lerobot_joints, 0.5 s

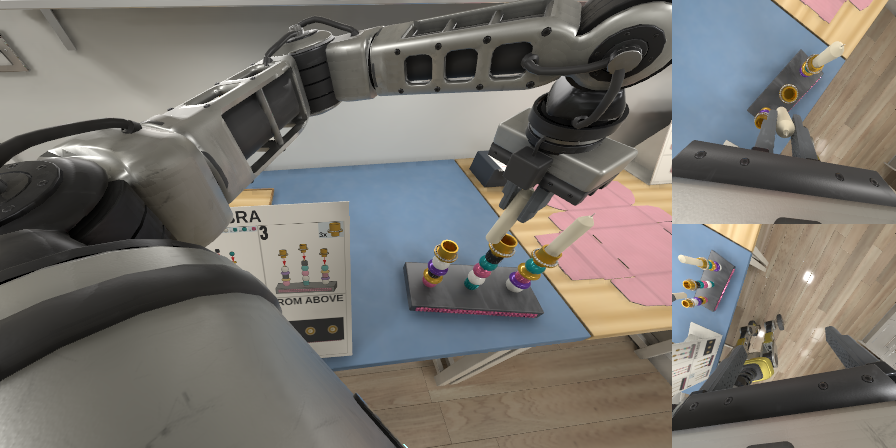R joints -9 137 38 86 -41 110 -154, 346 -313 523, 0 0 -100, 0 -100 0, 110. L joints 92 24 -78 101 -98 95 56, 460 41 275, 24 -8 -97, -33 -94 0, 20. Torso joints 463. Base. Head 44 48. Camera 97 55 515, 48 47 -74, 70 -72 0
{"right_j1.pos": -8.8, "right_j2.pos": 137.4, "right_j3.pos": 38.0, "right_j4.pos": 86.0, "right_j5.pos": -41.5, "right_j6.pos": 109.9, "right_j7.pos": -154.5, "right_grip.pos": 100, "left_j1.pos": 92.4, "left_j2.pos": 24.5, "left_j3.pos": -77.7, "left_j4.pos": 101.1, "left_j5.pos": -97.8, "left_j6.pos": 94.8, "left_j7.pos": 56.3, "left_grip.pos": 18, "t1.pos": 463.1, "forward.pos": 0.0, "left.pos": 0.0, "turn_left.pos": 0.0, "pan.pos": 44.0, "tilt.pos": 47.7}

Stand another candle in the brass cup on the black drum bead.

{"right_j1.pos": -8.8, "right_j2.pos": 137.3, "right_j3.pos": 38.0, "right_j4.pos": 86.2, "right_j5.pos": -41.5, "right_j6.pos": 109.8, "right_j7.pos": -154.4, "right_grip.pos": 100, "left_j1.pos": 92.5, "left_j2.pos": 22.8, "left_j3.pos": -77.7, "left_j4.pos": 99.6, "left_j5.pos": -98.2, "left_j6.pos": 94.5, "left_j7.pos": 55.4, "left_grip.pos": 9, "t1.pos": 464.1, "forward.pos": -0.1, "left.pos": 0.0, "turn_left.pos": 0.0, "pan.pos": 44.0, "tilt.pos": 47.7}
